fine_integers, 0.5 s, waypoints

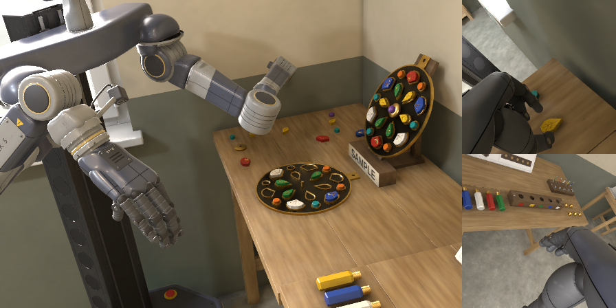R 478 -349 314, 0 0 -100, 100 0 0, 96, tips 15 -12 123, 21 106 124, 4 106 125, -13 107 122, -28 104 102. L 148 509 41, -10 16 -98, 86 51 0, 17, tips 15 -24 125, 15 -70 125, 6 -43 74, -10 -40 66, -21 -39 59. Base. Camera 969 -790 752, -51 72 -47, 84 52 -12
47775,-34914,31396,-22193,-22188,-14,9600,1493,-1202,12307,2112,10564,12425,394,10632,12533,-1255,10667,12163,-2814,10435,10223,14809,50935,4140,-14662,-25817,-1373,1693,1527,-2449,12463,1512,-6967,12496,584,-4316,7441,-965,-3987,6569,-2093,-3947,5929,0,0,0

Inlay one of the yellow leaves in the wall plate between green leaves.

47785,-35014,31357,-22199,-22194,-16,9600,1492,-1200,12307,2112,10562,12425,393,10631,12533,-1256,10666,12164,-2815,10434,10224,14651,51054,3982,-14639,-25797,-1392,1765,1538,-2452,12466,1537,-6989,12495,570,-4307,7441,-968,-3988,6574,-2069,-3945,5934,13,-7,-5
